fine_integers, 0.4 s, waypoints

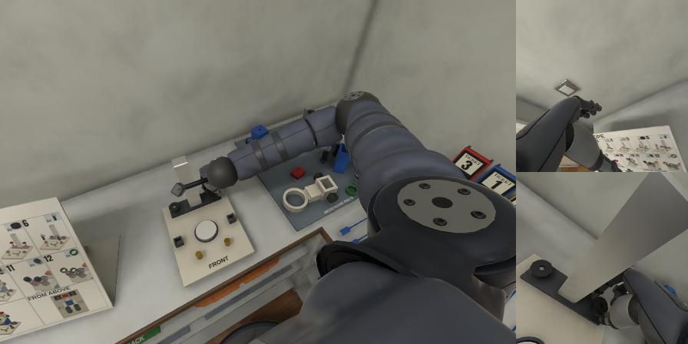R 517 -209 48, 0 2 -100, 97 -23 0, 3, tips -1 34 124, 30 60 126, 7 45 69, -10 42 62, -22 41 56. L 550 200 443, 0 0 -100, -100 0 0, 96, tips 15 12 123, 21 -106 124, 4 -106 125, -13 -107 122, -28 -104 102. Base. Head -40 50. Camera 109 -49 644, 49 -41 -77, -64 -76 0
51733,-20906,4755,-24600,-19382,-201,341,-103,3394,12435,2994,5994,12572,653,4477,6939,-986,4209,6226,-2199,4086,5584,55006,20024,44339,22217,-22204,-7,9600,1508,1198,12309,2108,-10568,12423,400,-10622,12529,-1252,-10687,12155,-2814,-10439,10221,0,0,0,-7007,8796

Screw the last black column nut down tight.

51778,-20946,4830,-24610,-19377,-198,37,1689,4501,12118,2130,4726,12003,651,4473,6945,-991,4203,6058,-2161,4088,5490,55022,20095,44320,22218,-22204,-6,9600,1508,1198,12309,2108,-10568,12423,400,-10622,12529,-1252,-10687,12155,-2814,-10439,10221,7,0,-9,-6996,8768
